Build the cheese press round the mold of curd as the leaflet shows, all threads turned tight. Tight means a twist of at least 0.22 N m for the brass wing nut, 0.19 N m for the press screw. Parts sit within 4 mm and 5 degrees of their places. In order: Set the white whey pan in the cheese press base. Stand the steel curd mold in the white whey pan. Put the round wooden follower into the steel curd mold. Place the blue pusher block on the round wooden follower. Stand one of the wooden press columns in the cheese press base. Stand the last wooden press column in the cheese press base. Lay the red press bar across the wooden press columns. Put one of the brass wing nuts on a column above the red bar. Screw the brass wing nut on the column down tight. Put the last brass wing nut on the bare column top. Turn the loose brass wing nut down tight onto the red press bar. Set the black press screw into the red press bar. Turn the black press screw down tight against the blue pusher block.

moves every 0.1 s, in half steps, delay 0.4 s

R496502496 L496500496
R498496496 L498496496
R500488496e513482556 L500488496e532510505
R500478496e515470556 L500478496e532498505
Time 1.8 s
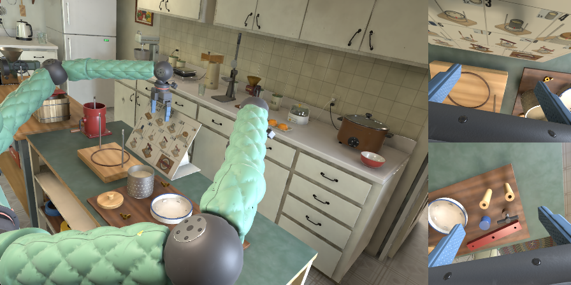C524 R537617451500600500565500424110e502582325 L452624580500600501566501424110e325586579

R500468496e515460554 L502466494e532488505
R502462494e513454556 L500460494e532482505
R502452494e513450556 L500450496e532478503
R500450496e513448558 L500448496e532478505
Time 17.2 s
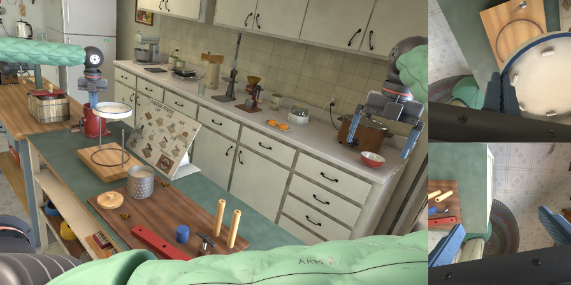C524 R607562410500600500587500451110e579540289 L383617556500600499597500523002e282558478

L500606498e522534520
L498604498500498498500e524534520
L498588498e524526518
L498572498e522524516
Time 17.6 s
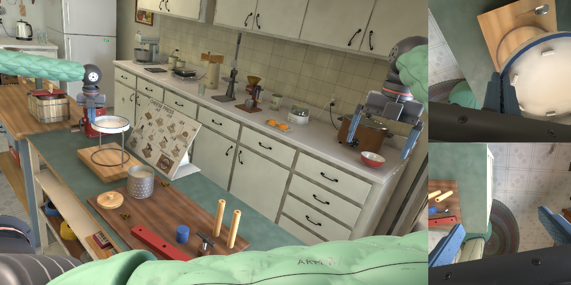C524 R607562410500600500587500451110e579540289 L381637558500600500597500524002e282564479

L500554498
L500538496502500500500
L500520498
hold
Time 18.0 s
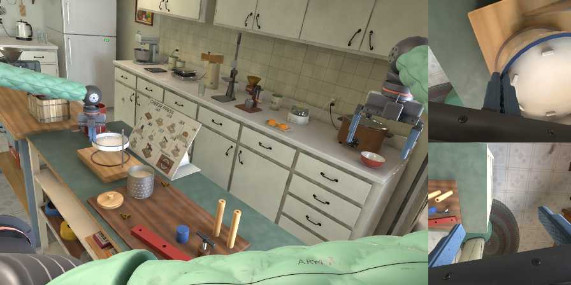C524 R607562410500600500587500451110e579540289 L381659558500600499597500525002e284571482

L500500498500500498500
hold
hold
hold
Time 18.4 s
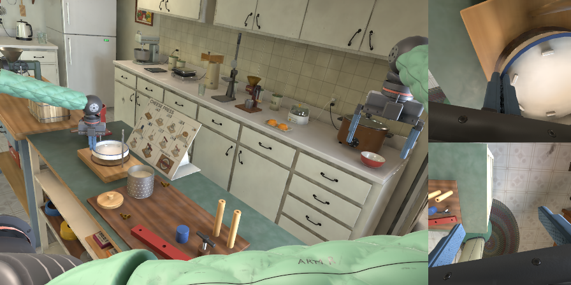C524 R607562410500600500587500451110e579540289 L381668558500600500597500525002e285574483

hold
hold
L500498496
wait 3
L500502498
L500508498
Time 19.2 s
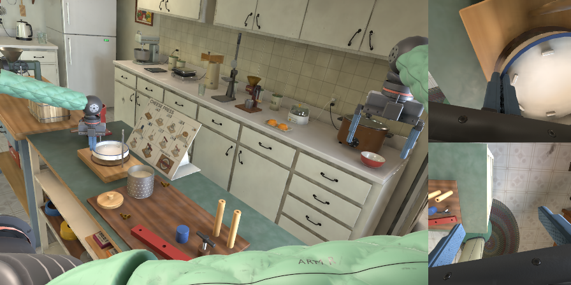C524 R607562410500600500587500451110e579540289 L381668558500600500597500525002e285574483

L498510498502500498500
L498510498
L498510498
L500512498
L500512498
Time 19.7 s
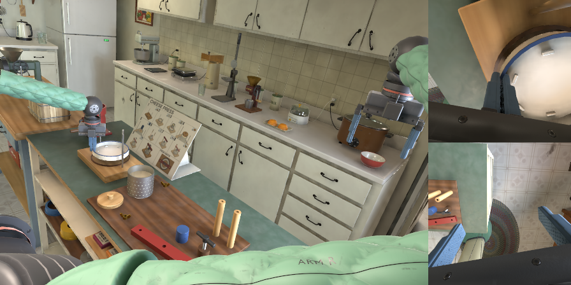C524 R607562410500600500587500451110e579540289 L381669558500600500597500525002e286575483

L500510498
L498510498500500496500
L498510498
L498512498
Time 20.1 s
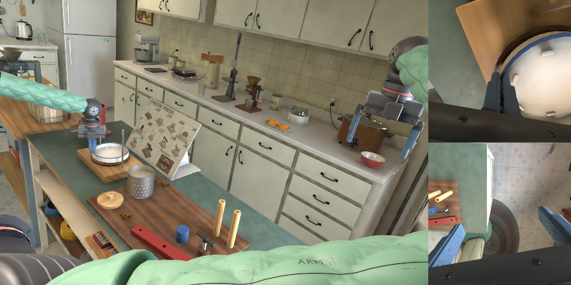C524 R607562410500600500587500451110e579540289 L381672558500600500597500525002e286576483

L500512498502500500500
L498510498
hold
L498502498
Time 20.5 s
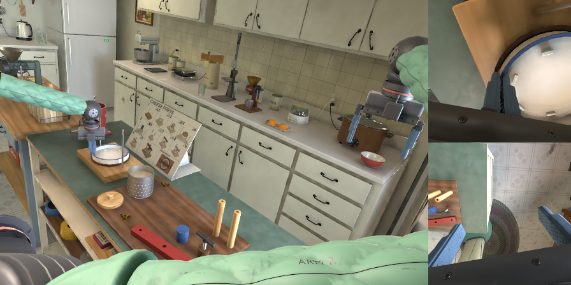C524 R607562410500600500587500451110e579540289 L381674558502600500597498525002e285577483

hold
hold
L500504498500500500522
hold
hold
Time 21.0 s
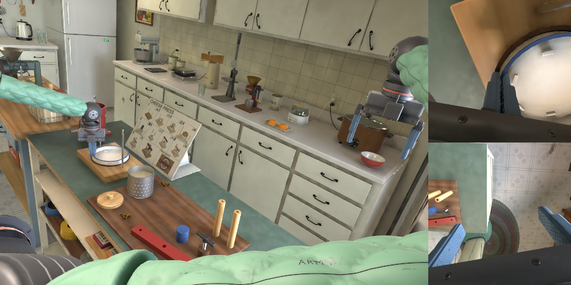C524 R607562410500600500587500451110e579540289 L381675557501600501597499525002e286578483

hold
L500496500
L500484500e514486506
L500466498
L504448494
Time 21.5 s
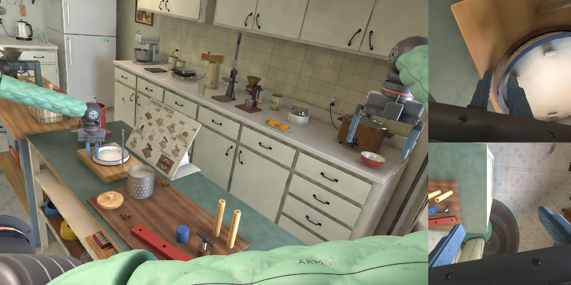C524 R607562410500600500587500451110e579540290 L381676557501600501597499525024e286578484

L508438490
L518436482
L527440471e514474504
L539446461e522472508
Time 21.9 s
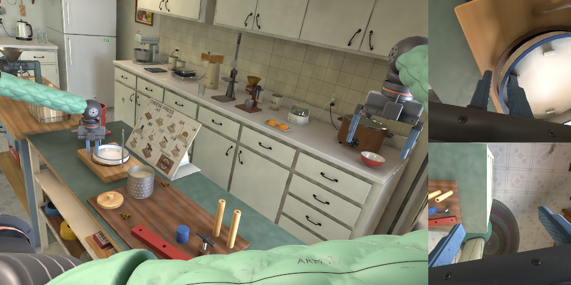C524 R607562410500600500587500451110e579540289 L381671557501600501597499525024e286576483

L549450451e526472509
L559456441e532478513
L567460437e538476515
L571466433498500500500e548476519
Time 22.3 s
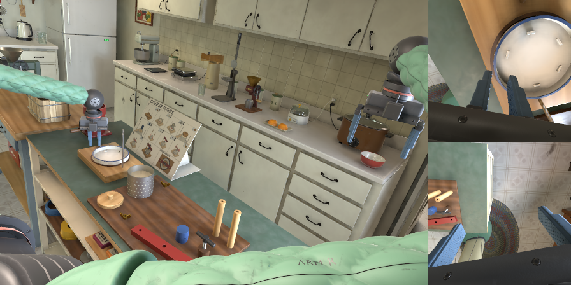C524 R607562410500600500587500451110e579540289 L386658553501600501597499525024e284571482

L575470428e554476521
L579474426e556476521
L575480428500500500500e558480521
L573486429e564484523
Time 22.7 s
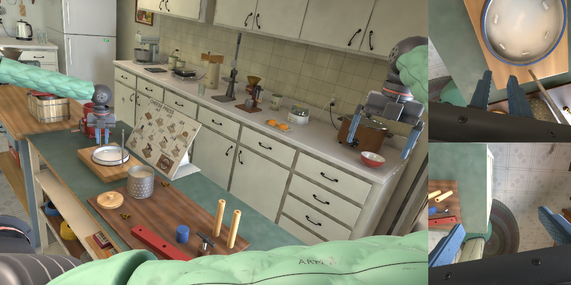C524 R607562410500600500587500451110e579540289 L399648541501600501597499525024e288566483

L573492429e568484523
L565502435498500500500e564488521
L557512443e560492519
L547524453
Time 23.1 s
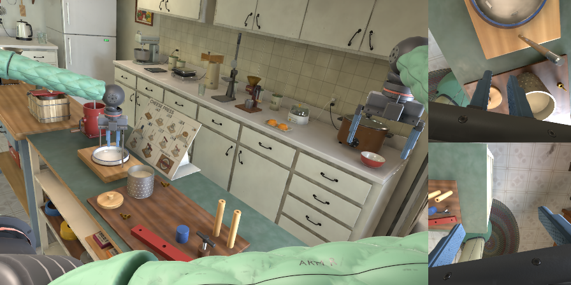C524 R607562410500600500587500451110e579540289 L416643525500600501597500525024e296561486

L535532463
L525540473
L516542484
L506536492
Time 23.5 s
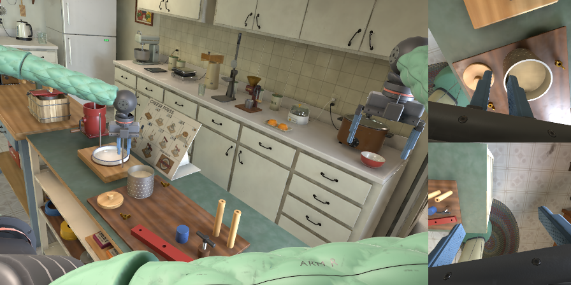C524 R608562410500600500587500451110e579540289 L430644512500600500597500525024e307558489

L500524496
hold
L496504498
hold
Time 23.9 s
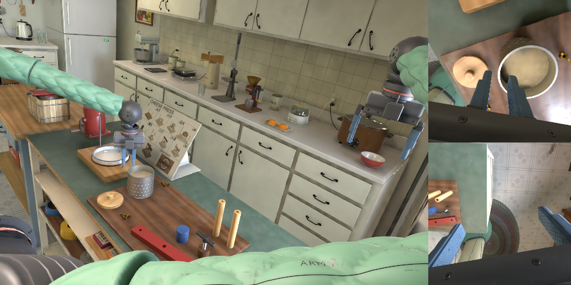C524 R607562410500600500587500451110e579539289 L435652507500600500597500525024e314561492

hold
hold
hold
L496502502
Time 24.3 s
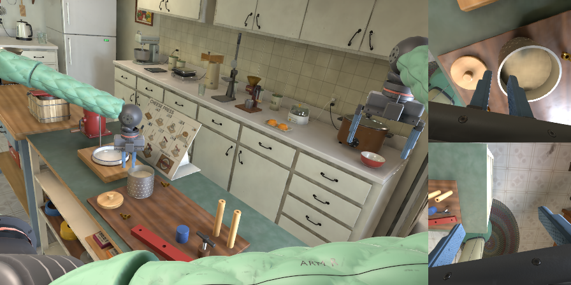C524 R607562410500600500587500451110e579540289 L435654507500600500597500525024e315562492

hold
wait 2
L498510498
L498520498e520504506
L496532500e518504506
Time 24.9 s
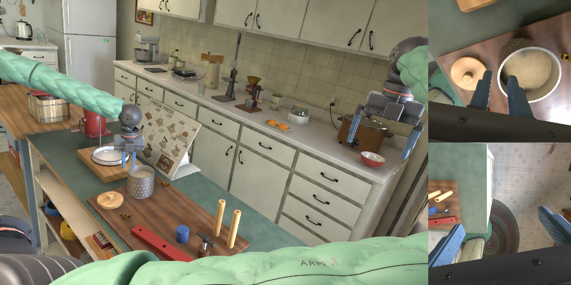C524 R607562410500600500587500451110e579540289 L435654508500600500597500525024e315562492

L496534500e522514508
L496538500e518518508
L498532500
L496526498
